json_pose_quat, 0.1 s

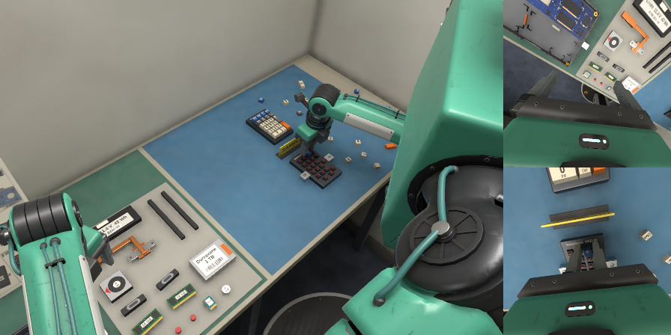R 339 -390 40, 8 -3 -100, -41 -91 0, 22. L 560 310 256, 0 0 -100, 0 -100 0, 110. Base. Camera 214 486 943, 21 -62 -76, -92 -39 6
{"right": {"position": [0.339, -0.390, 0.040], "rotation": [0.007, 0.977, -0.210, 0.041], "gripper": 0.022}, "left": {"position": [0.560, 0.310, 0.256], "rotation": [0.001, 1.000, 0.000, -0.001], "gripper": 0.110}, "base": [0.000, 0.000, 0.000]}

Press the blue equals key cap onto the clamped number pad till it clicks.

{"right": {"position": [0.339, -0.391, 0.052], "rotation": [0.006, 0.977, -0.210, 0.045], "gripper": 0.000}, "left": {"position": [0.560, 0.310, 0.257]}}
